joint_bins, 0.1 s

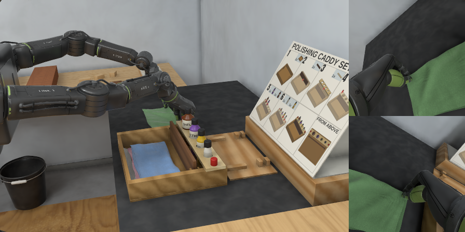R joints 78 -15 -79 27 57 -54 52, 657 127 24, -8 24 -97, 100 1 -8, 0, tips 15 38 126, 17 51 126, 7 45 63, -10 43 56, -22 42 51. L joints 93 44 -112 65 -92 43 -151, 643 331 25, -9 -6 -99, -100 -3 9, 0, tips 15 -39 125, 16 -53 126, 6 -45 63, -10 -43 56, -22 -42 51. Torso joints 370. Base. Camera 370 -1125 591, 19 90 -39, 97 -22 -5

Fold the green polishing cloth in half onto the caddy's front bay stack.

129 129 128 130 128 127 129 0 128 128 128 128 128 128 128 128 128 128 128 128 128 128 128 128 128 128 128 128 128 128 0 128 128 128 128 128 128 128 128 128 128 128 128 128 128 128 128 128 128 128
